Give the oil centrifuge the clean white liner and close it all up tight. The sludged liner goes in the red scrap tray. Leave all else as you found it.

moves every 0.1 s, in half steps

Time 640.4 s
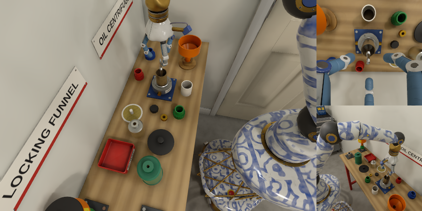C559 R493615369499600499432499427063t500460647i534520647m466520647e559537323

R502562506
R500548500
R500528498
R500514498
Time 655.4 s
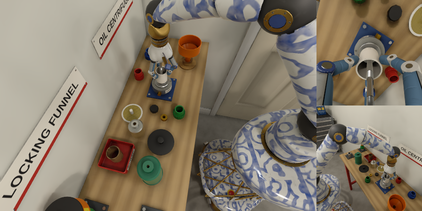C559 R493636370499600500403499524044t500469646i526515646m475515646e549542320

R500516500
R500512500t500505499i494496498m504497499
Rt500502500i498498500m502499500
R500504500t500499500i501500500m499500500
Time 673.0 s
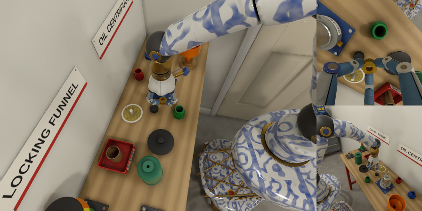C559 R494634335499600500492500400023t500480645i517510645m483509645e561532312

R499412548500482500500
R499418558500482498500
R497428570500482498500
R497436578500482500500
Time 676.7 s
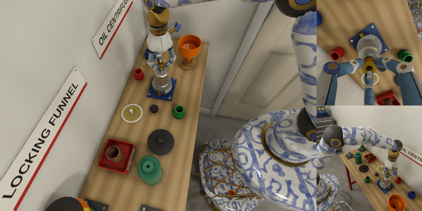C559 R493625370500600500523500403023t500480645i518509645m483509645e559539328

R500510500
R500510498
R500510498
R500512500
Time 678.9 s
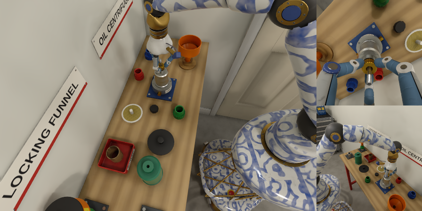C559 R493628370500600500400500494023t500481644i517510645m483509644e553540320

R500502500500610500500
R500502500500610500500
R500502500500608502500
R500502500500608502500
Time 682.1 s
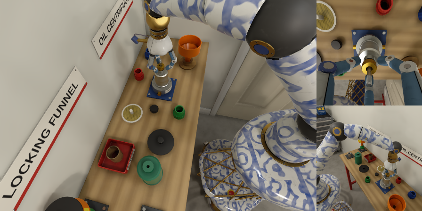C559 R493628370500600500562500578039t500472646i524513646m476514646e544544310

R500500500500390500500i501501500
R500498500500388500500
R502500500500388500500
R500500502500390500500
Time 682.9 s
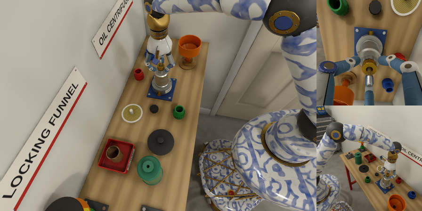C559 R493628370499600500416500555040t500472647i525514646m476514646e551540318

R500500502500388500500
R500500500500390500500
R500500500500390500500
R500500500500390500500
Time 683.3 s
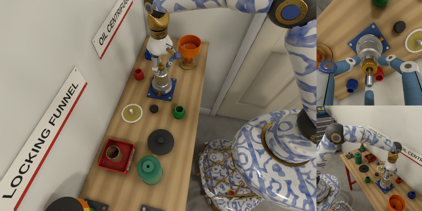C559 R493628370500600500403499474040t500472647i525514646m476514646e554540322

R500500500500388500500
R500500500500388500500
R500500500500390500500
R502500500500390500500t500503500i498499500m501499500
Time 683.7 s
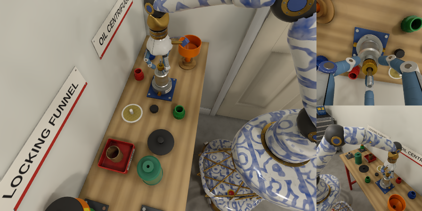C559 R493628370500600500454500411040t500472647i525514646m476514646e557540326

R502500500500388500500t500508500i493496500m506496500
R500500500500396500500t500506500i495497500m505497500
R500500500500436500500t500505498i493496498m507496498
R500500500500476500500t500512495i485491493m516491493
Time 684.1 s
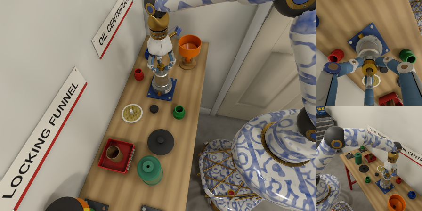C559 R493628370500600500521500402028t500479646i519511646m480511646e559540329

Rt500517492i479488488m522488488e496498494
Rt500513495i484491492m517491492
hold
R500498500500508500500
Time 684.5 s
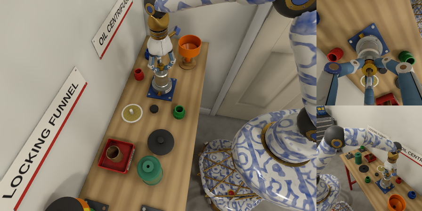C559 R493629370500600500523500403024t500481645i517510645m482510646e558540328

R500500500500546500500m517491491
R500500500500586500500
R500498500500606500500t500513494i483491491m517489490
R500498500500608500500t500515493i481490489m519488489
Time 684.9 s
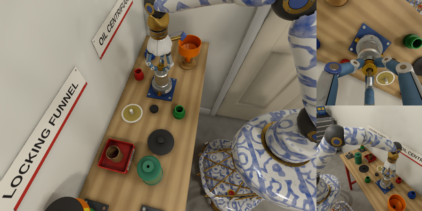C559 R493629370500600500470500404024t500481645i517509645m482511646e557540326

R500500500500608500500t500516492i478489487m522486487
R500500500500608500500t500517491i477488486m523486486
R500498500500608500500
R500498500500608500500m522486486
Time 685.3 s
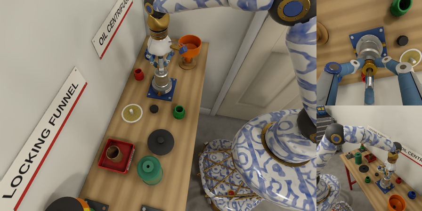C559 R493629370500600500410499455023t500481645i517509645m483510645e554540322

R500498500500608500500
R500498500500608500500
R500498500500608500500
R500498502500608500500
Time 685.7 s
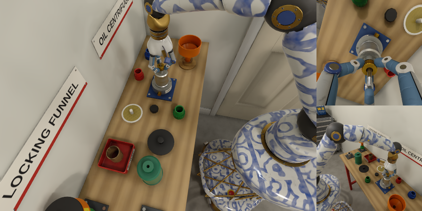C559 R493629369499600499406500534023t500481645i517509645m483510645e551540319

R500498502500608500500
R500498500500608500500
R500498500500608500500
R500498502500608500500
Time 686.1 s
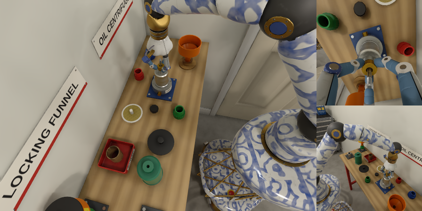C559 R493629369499600499460500592023t500481645i517509645m483510645e548541315

R500498502500608500500
R500498500500608500500
R500498500500608500500e480512476
R500498500500608498500
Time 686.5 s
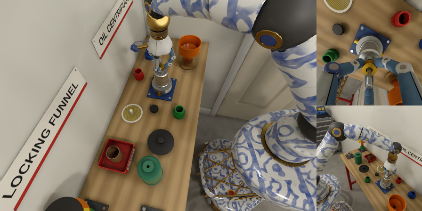C559 R493629370499600499539501592023t500481645i517509645m482510645e545543311

R500498500500608498500
R502498500500608500500
R502498500500608500500i477490486
R500498500500608500500
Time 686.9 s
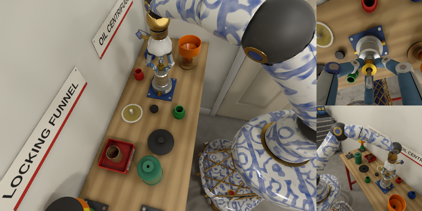C559 R493629370499600499594501535023t500481645i517509645m482510645e541546307

R500498500500608500500
R500498498500608500500
R500498498500608498500
R500496498500604498500t500513494i483491491m517490491
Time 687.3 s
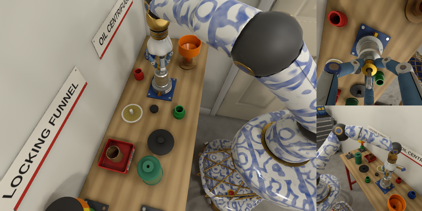C559 R493629370499600500590501456023t500481645i517510645m482510645e537549303

R500496498500578500500t500505498i494497497m506496497
R500498498500550500500t500499500i500501500m499500500
R500498498500526500500t500499500i500501500m499500500
R500498498500504500500t500499500i501501500m498501500
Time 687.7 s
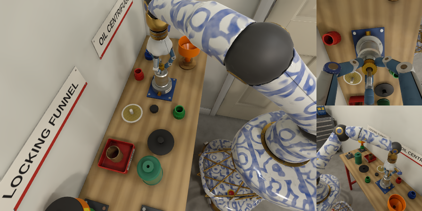C559 R493629370499600500564500423027t500479646i519510646m481511646e535551301

R500498500500458500500t500498500i501501500m498501500
R500500500500412500500t500495500i503503500m496502500
R500500500500392500500t500494500i505503500m496502500
R502500500500388500500i505503500m496502500e516484514
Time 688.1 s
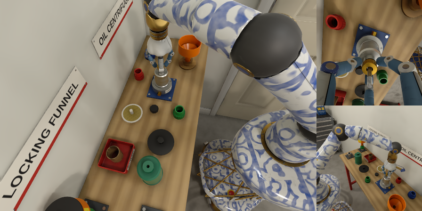C559 R493629370499600500594500465035t500474646i522513646m478512646e538549304

R500498500500388500500i503502500
R500500500500390500500
R500500502500390500500
R502500502500390500500m500501501
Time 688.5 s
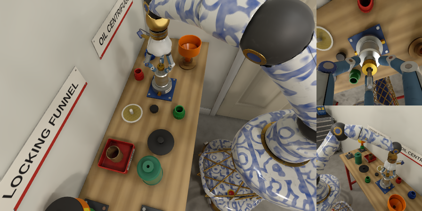C559 R493629370500600500589500546040t500472646i525514646m476513646e541546308

R502498500500390500500
R500498500500388502500
R500500500500388502500
R500500500500388500500
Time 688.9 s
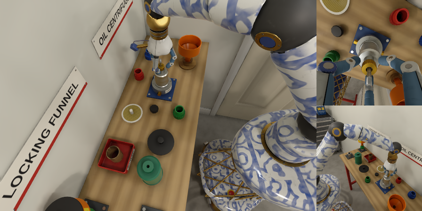C559 R493629370499600500525500597041t500472646i525514646m475514647e546543312

R500500500500390500500
R500500500500390500500
R502500500500390500500
R502500500500388500500
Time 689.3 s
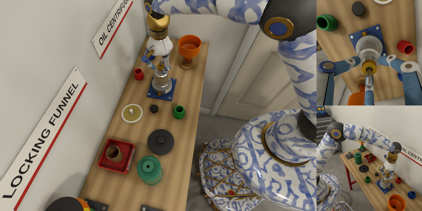C559 R493629370499600500445500584041t500472646i525514646m476514647e549541316

R500500502500390500500
R500498502500390500500
R500498500500388500500
R500500500500388500500
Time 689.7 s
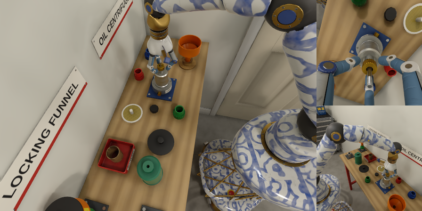C559 R493629370499600500401499515041t500472646i525514646m476514647e552540320

R500500500500390500500
R500500500500390500500
R500500500500390500500
R500500500500388500500
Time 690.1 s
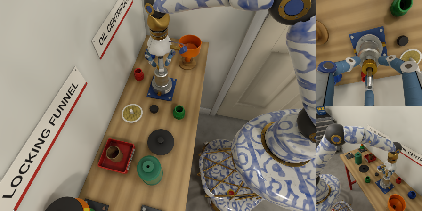C559 R493629370499600500422499437041t500472646i525514646m476514647e555540324

R502500500500388500500
R502500500500390500500t500502501i499499501m503498500
R500500500500390500500t500507501i494496501m508495500
R500500500500398500500t500511500i490494500m507496499e508500510
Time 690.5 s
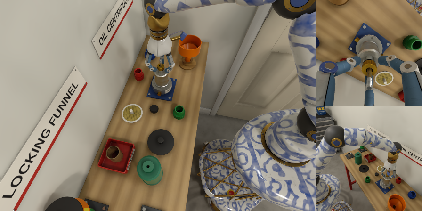C559 R493629370500600500494500400037t500474647i524514647m478513647e558540328

R500500500500436500500t500506500i494496500m505497500
R500500500500476500500t500505500i495497500m501500500
Rt500505498i495497497m508496497
Rt500513494i485491492m518491491
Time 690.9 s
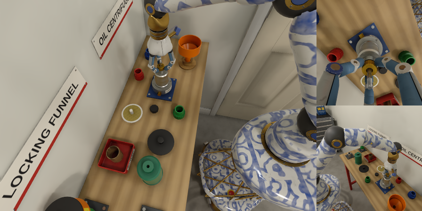C559 R493629370500600500523500403026t500480647i518510647m480511647e558540329

R500500498500508500500t500514493i483490490m520489489
R500498500500546500500
R500498500500586500500t500514493
R500498500500604500500i481490490m520488489
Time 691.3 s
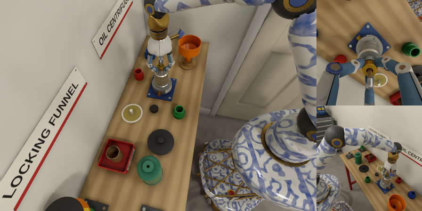C559 R493629370500600500490500400023t500481647i517509646m482511647e557540327

R500498500500608500500t500516491i479489487m522487487
R500498498500608500500t500518490i476488485m524485485
R500498500500608500500t500519490i475487484m525485484
R500498500500608500500
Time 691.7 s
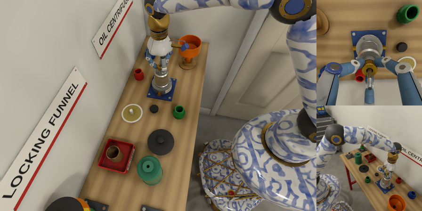C559 R493629370499600499421499438023t500482646i517509646m483510646e555540323

R500498500500608500500m524485484
R500498500500608500500
R500498500500608500500
R498498500500608500500
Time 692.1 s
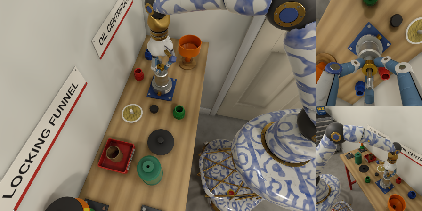C559 R493629369499600500401499515023t500481646i517509646m483510646e552540320

R498496502500608500500
R500496502500608500500
R500496502500608500500
R500496502500608500500i475489485
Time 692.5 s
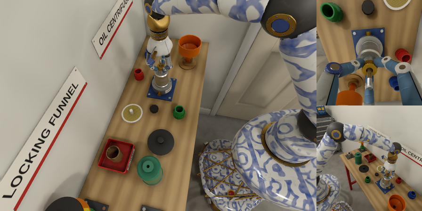C559 R493629369499600500442500582023t500481646i517509646m483510646e549541316

R500496502500608500500
R500496502500608500500
R500496502500608500500e480510476
R500496502500608500500
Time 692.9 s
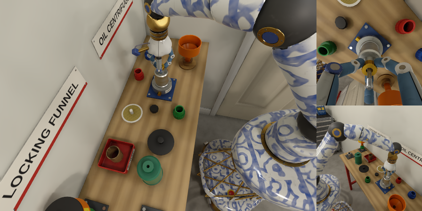C559 R493629369499600499520501598023t500481646i517509646m482510646e545543312

R500496500500608500500
R502496500500608500500
R502496500500608498500
R502496500500608498500
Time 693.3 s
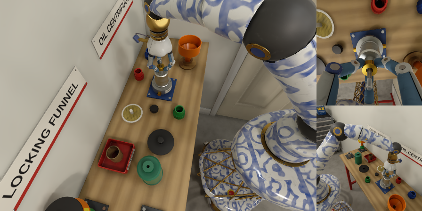C559 R493630370499600500579501562023t500481646i517510646m482510646e541545308

R502496500500608500500
R502496500500608500500
R500496498500608500500
R500496498500608500500
